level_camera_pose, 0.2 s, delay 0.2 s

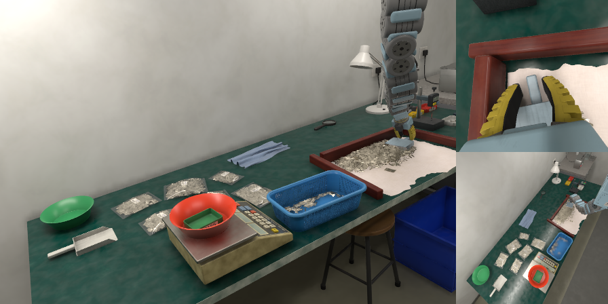R 830 728 1711, 38 87 32, 65 0 -76, 41. Base. Camera 1503, -5 37 93, 99 13 0
R708682678538587532565500424041 B500500500

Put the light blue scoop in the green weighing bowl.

R708684678538587532565500424040
